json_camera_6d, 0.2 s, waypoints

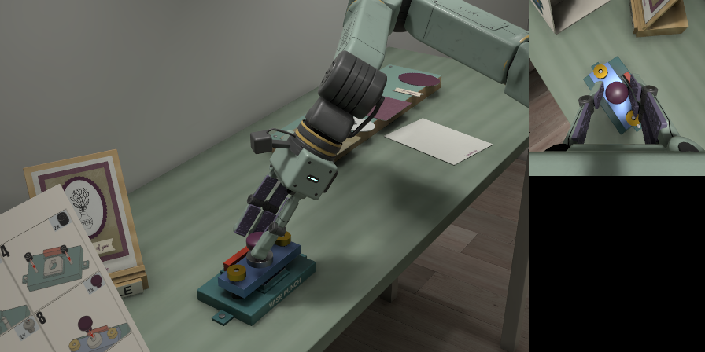R -9 83 1031, -50 82 28, -28 -46 84, 42. Base. Camera 660, -4 -87 -48
{"arm": {"position": [-0.009, 0.083, 1.031], "rotation": [-0.820, -0.345, -0.458, -0.279, -0.457, 0.845], "gripper": 0.042}, "base": [0.000, 0.000, 0.000]}

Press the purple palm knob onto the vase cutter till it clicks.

{"arm": {"position": [-0.009, 0.077, 1.027], "rotation": [-0.820, -0.345, -0.458, -0.279, -0.457, 0.845], "gripper": 0.042}, "base": [0.000, 0.000, 0.000]}
